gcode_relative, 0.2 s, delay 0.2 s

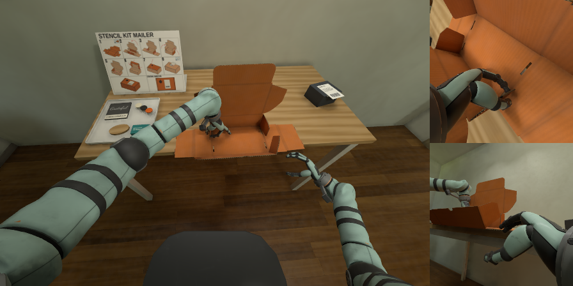R 438 -313 767, 29 87 -40, 75 5 66, 60, tips 13 3 105, 17 76 106, 4 75 106. L 574 20 811, 13 49 -86, -13 87 47, 50, tips 13 -27 105, 24 -45 101, 2 -134 79. Base. Head 0 46. Camera 146 0 1337, 58 0 -81, 0 -100 0

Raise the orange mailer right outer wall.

T1 G91 G1 X14.4 Y1.1 Z9.8 A1.0 B2.2 C-0.9 S60.1
T2 G91 G1 X0.0 Y0.0 Z0.0 A0.0 B0.0 C0.0 S34.0
